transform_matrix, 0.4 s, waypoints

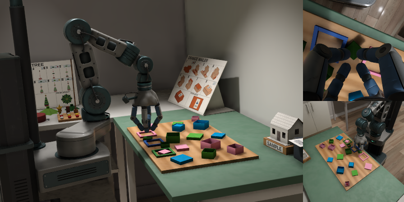R 388 77 68, 1 1 -100, 58 82 1, 23, tips 0 -21 157, 22 0 157, 0 21 158, -21 0 158. Base. Camera -341 -1416 535, 44 87 -21, 89 -46 -6
matrix: -0.817 0.576 0.014 0.388 0.576 0.817 0.007 0.077 -0.008 0.013 -1.000 0.068; gripper: 0.023; thumb: 0.000 -0.021 0.157; index: 0.022 0.000 0.157; middle: 0.000 0.021 0.158; ring: -0.021 0.000 0.158
base: 0.000 0.000 0.000

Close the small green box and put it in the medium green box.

matrix: -0.822 0.569 -0.004 0.387 0.570 0.822 -0.003 0.076 0.002 -0.005 -1.000 0.038; index: 0.021 0.000 0.157; middle: 0.000 0.021 0.157; ring: -0.021 0.000 0.157
